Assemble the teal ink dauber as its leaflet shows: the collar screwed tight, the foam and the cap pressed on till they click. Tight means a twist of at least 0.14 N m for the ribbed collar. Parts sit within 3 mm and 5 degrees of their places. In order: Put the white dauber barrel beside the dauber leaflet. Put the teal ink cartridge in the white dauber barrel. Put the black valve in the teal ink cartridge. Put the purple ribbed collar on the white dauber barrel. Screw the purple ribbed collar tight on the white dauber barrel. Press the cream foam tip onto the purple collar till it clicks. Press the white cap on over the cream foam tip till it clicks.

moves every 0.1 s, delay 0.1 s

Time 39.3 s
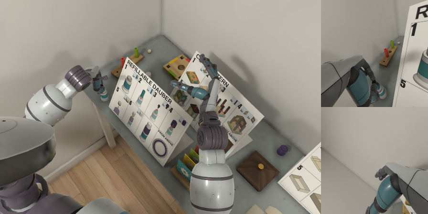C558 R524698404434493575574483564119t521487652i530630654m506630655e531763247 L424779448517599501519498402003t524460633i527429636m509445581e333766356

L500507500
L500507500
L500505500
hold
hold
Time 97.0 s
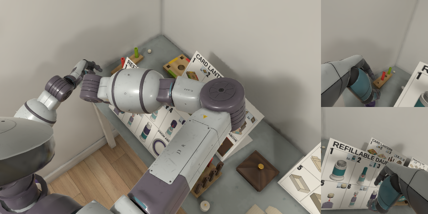C558 R471750395499600502596500527031t521522653i522594654m508554593e544661341 L430763457558576527526514405010t522464652i524420653m509446591e331769344

R530502464498505500500e515460482 L536504543499513513500t499507501
R525502469499504500500e514473483 L535508544499515512500
R521502474499503500500 L534509544499516512500
R517502480498503500500 L536509544499515511500
R513500487 L537508544500515511500
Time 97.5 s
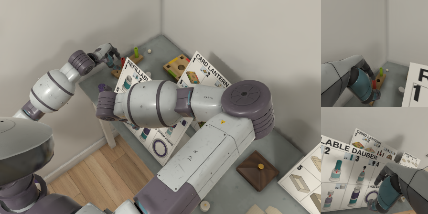C558 R484751378499600502598500521031t521522653i522594654m508554593e553650331 L449766480543589513497516401020t521470653i523414655m509446593e342757378

R507501493 L537510544500515511500
L536509544500515511500
L536509544499515511500
R500500500 L537510544499515511500
L536513543500514511500
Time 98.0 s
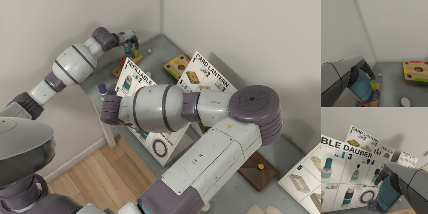C558 R487751375500600501598500519031t521522653i522594654m508554593e554650330 L466771501526597502469511405020t521470653i523414655m509446593e361744398

L534515542501513511500
L526520538501512510500
L517525534502510509500
L508529526502507508500
L504528518502504505500
